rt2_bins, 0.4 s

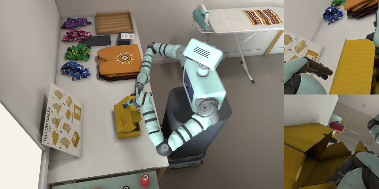R 481 -57 117, 88 26 -39, -24 97 10, 0, tips 13 21 104, 17 31 101, 4 33 102. L 467 40 180, -6 5 -100, -83 56 7, 81, tips 13 9 104, 17 -86 105, 3 -87 105. Base. Camera 571 783 1368, -13 -58 -81, -99 16 4

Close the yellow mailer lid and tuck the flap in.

0 128 128 128 128 128 128 255 128 128 128 128 128 128 128 128 128 129 128 127 128 128 128 0 128 128 128 128 128 128 128 128 128 128 128 128
